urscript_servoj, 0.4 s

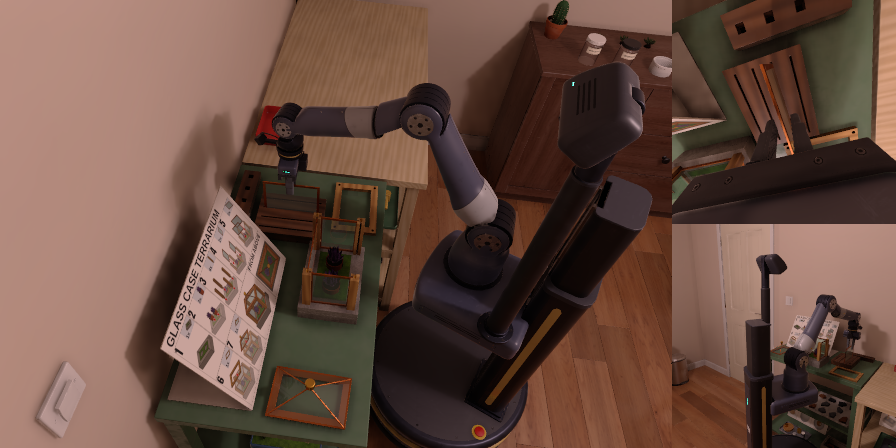R joints -13 42 63 1 75 -13, 582 128 126, -1 2 -100, 43 -90 -3, 22. Torso joints 445. Base. Camera 8 924 1143, 30 -57 -77, -85 -52 5
servoj([-0.2298, 0.7395, 1.1054, 0.0257, 1.3053, -0.2234])
rq_move(205)
set_torso([0.445])
set_base([0.000, 0.000, 0.0000])

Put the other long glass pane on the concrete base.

servoj([-0.2291, 0.7532, 1.1253, 0.0261, 1.2712, -0.2255])
set_base([0.000, 0.000, -0.0001])
